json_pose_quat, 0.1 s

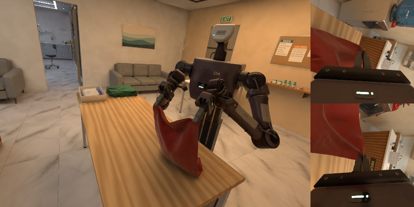R 489 -115 1139, 76 0 -65, 65 0 76, 4. L 489 105 1140, 76 0 -65, 65 -1 76, 4. Base. Camera 1056 315 1423, -74 -57 -36, -64 76 11
{"right": {"position": [0.489, -0.115, 1.139], "rotation": [0.297, 0.642, 0.641, 0.298], "gripper": 0.004}, "left": {"position": [0.489, 0.105, 1.140], "rotation": [0.297, 0.644, 0.639, 0.296], "gripper": 0.004}, "base": [0.000, 0.000, 0.000]}

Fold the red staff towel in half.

{"right": {"position": [0.483, -0.114, 1.155], "rotation": [0.312, 0.636, 0.634, 0.311], "gripper": 0.001}, "left": {"position": [0.484, 0.106, 1.156], "rotation": [0.310, 0.638, 0.633, 0.309], "gripper": 0.001}}
